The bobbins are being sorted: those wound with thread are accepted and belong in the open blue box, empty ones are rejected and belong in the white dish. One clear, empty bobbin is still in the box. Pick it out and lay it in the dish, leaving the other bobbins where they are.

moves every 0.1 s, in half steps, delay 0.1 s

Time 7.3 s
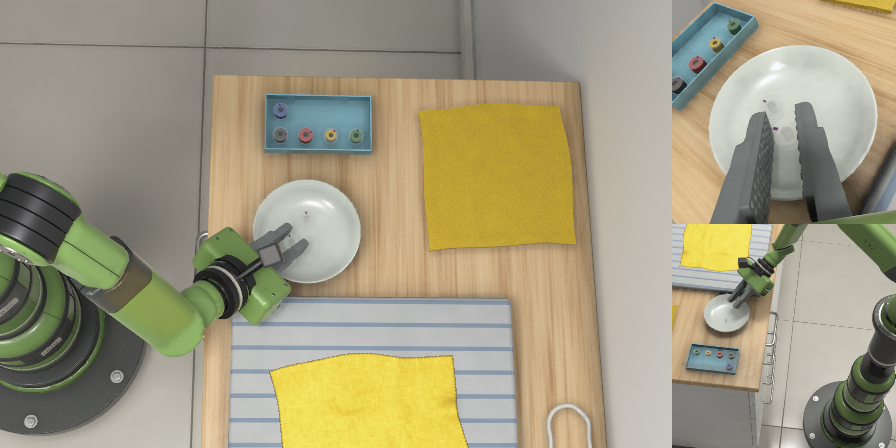C573 R507816344558555559571500430018

R506532506
R506528506
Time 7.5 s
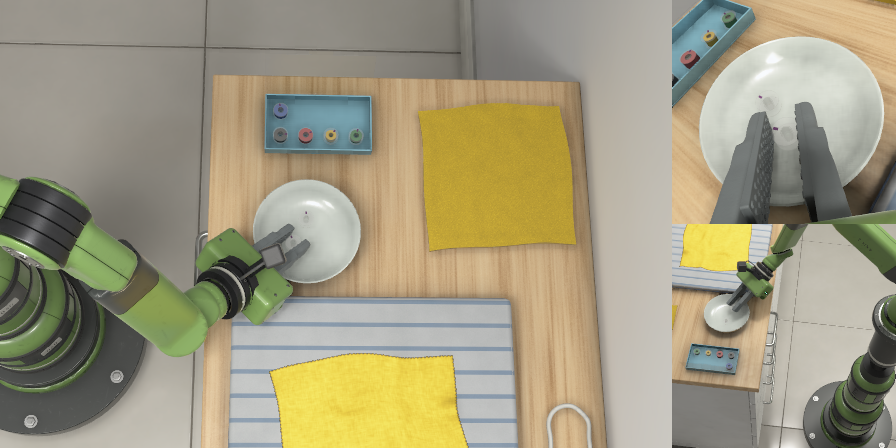C573 R508819345559555559571500430018

R504522504
R502512502
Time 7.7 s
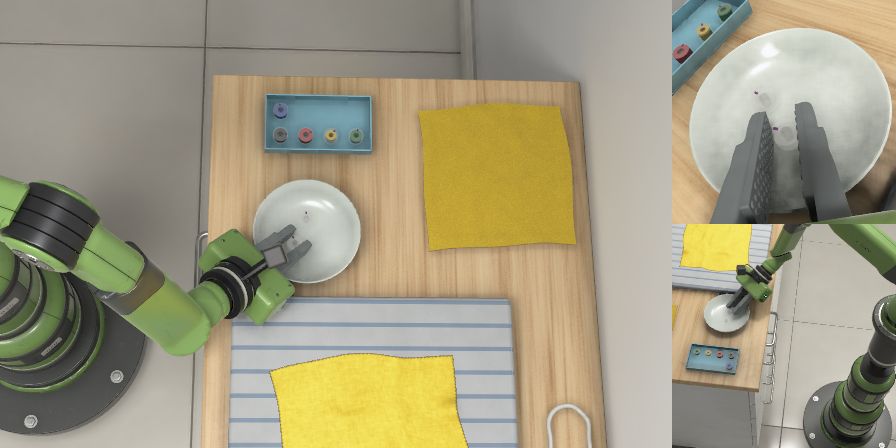C573 R508822345559555559571500430018

hold
R500500500
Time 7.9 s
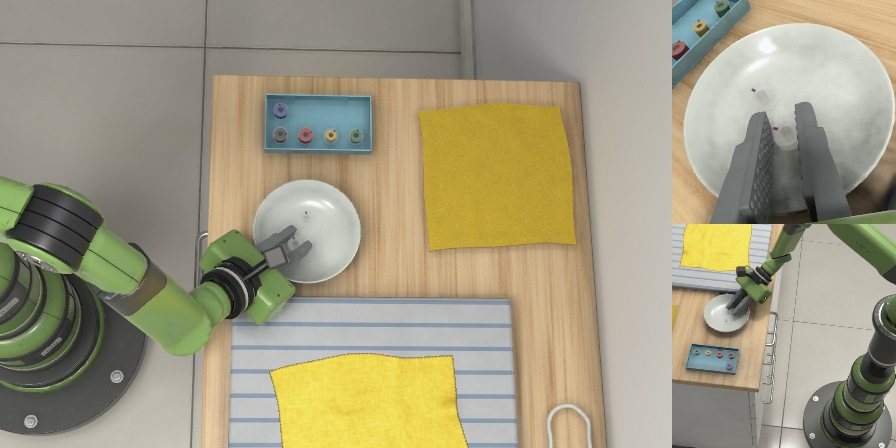C573 R508823346559555559571500430018

hold
hold
R500500500500500500515
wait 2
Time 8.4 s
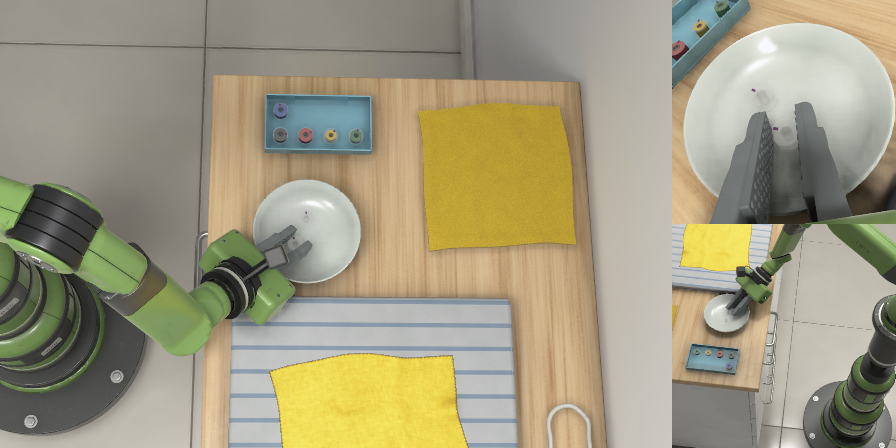C573 R508823346559555559571500430018

hold
hold
